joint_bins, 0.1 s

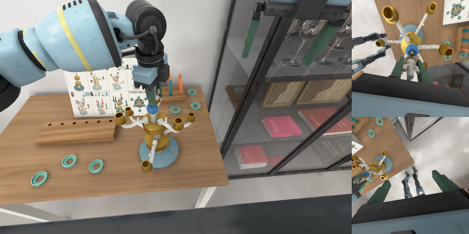R joints 139 46 -96 100 -64 104 -104, 430 -240 502, 0 -1 -100, -33 -94 1, 110. L joints 111 13 -87 81 -85 95 134, 500 27 337, -1 0 -100, 91 -42 -1, 33. Torso joints 485. Base. Camera 134 -6 664, 65 -5 -75, -8 -100 0

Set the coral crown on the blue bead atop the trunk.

128 128 128 128 128 128 128 255 128 129 128 128 128 128 128 0 128 128 128 128
